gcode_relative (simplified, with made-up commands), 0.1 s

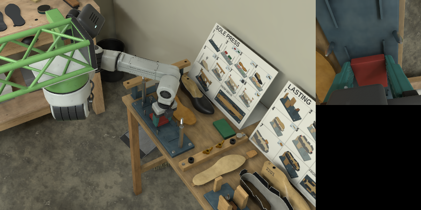R 726 102 43, 1 20 -98, -100 -1 -1, 55. Base. Camera 112 -933 1302, 36 62 -70, 87 -50 0

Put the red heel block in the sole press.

G91 G1 X0.0 Y1.8 Z3.3 A0.0 B0.0 C0.0 S44.1
